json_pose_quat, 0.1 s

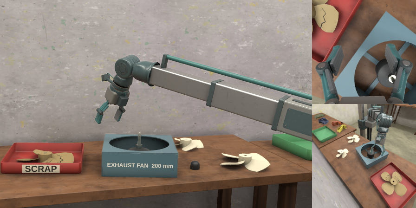R 652 -710 168, 17 -43 -89, -93 -36 -1, 74. Base. Camera 1110 935 524, -36 -92 -17, -93 36 4
{"arm": {"position": [0.652, -0.710, 0.168], "rotation": [0.132, 0.799, -0.552, 0.199], "gripper": 0.074}, "base": [0.000, 0.000, 0.000]}

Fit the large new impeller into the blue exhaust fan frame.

{"arm": {"position": [0.586, -0.692, 0.167], "rotation": [0.136, 0.785, -0.573, 0.191]}}
